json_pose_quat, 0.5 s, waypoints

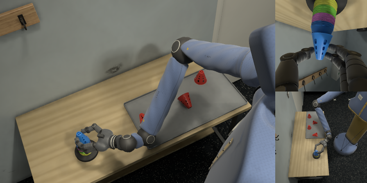R 817 68 165, 92 25 -31, -27 96 -6, 36, tips 0 -32 176, 15 31 178, -15 22 177. Base. Camera 55 487 1570, 39 -45 -80, -82 -57 -8
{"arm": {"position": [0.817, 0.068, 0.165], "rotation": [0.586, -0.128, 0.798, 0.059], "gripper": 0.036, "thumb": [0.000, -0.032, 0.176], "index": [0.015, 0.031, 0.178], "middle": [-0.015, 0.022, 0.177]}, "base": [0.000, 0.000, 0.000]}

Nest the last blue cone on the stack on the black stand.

{"arm": {"position": [0.817, 0.067, 0.152], "rotation": [0.586, -0.128, 0.798, 0.060], "gripper": 0.022, "thumb": [0.000, -0.024, 0.174], "index": [0.015, 0.025, 0.177], "middle": [-0.015, 0.015, 0.175]}}
